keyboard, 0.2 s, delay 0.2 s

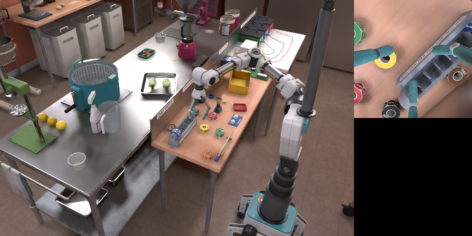R 135 1175 1472, -3 99 -12, -97 0 24, 72, tips 0 -42 199, 37 21 200, -37 21 200. Base. Camera 1318, 1 63 78, 100 -1 0

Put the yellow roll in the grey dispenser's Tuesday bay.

> d16 f23 w10 i6 e1 l4
